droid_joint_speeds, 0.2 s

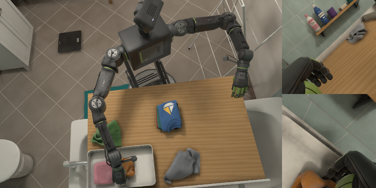R joints 91 43 -100 43 84 -53 25, 669 -461 887, -6 2 -100, 94 -34 -6, 6, tips 12 35 123, 22 56 126, 3 57 126, -13 57 123, -29 57 110. L joints 51 78 -43 101 106 -45 -26, 520 335 984, 30 -23 -93, -74 56 -37, 46, tips 15 -16 124, 21 -77 125, 4 -77 125, -13 -77 122, -28 -79 110. Torso joints 360. Base. Camera 805 -252 2248, -38 6 -92, 41 90 -11

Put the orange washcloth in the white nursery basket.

[0.00, 0.00, 0.00, 0.00, 0.00, 0.00, 0.00, 0.68, 0.002, -0.055, 0.004, -0.001, 0.059, -0.005, 0.006, 0.037, -0.004, 0.005, 0.020, -0.005, 0.002, 0.017, -0.002, 0.00, 0.00, 0.00, 0.00, 0.00, 0.00, 0.00, 0.52, 0.000, 0.000, 0.000, 0.000, 0.000, 0.000, 0.000, 0.000, 0.000, 0.000, 0.000, 0.000, 0.000, 0.000, 0.000, 0.000, 0.000, 0.000, 0.00]
